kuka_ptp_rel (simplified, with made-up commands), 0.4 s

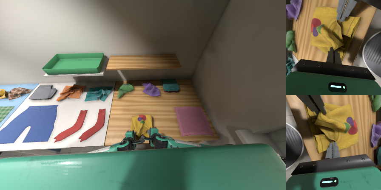R joints 12 36 -76 120 -15 -67 -5, 358 -63 40, 59 23 -78, 81 -8 59, 2. L joints 9 33 -76 119 -20 -68 -3, 348 45 42, 62 -22 -75, -78 -11 -61, 3. Torso joints 807. Base. Head -3 52. Camera 129 -4 791, 62 -3 -78, -5 -100 0

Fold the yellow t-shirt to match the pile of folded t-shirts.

R: PTP_REL {A1 -1.81, A2 -0.92, A3 -0.84, A4 0.36, A5 -5.86, A6 -2.23, A7 0.82}
R: GRIP(0.0)
L: PTP_REL {A1 -0.87, A2 1.20, A3 -0.08, A4 1.30, A5 -2.38, A6 -1.23, A7 0.10}
L: GRIP(5.1)
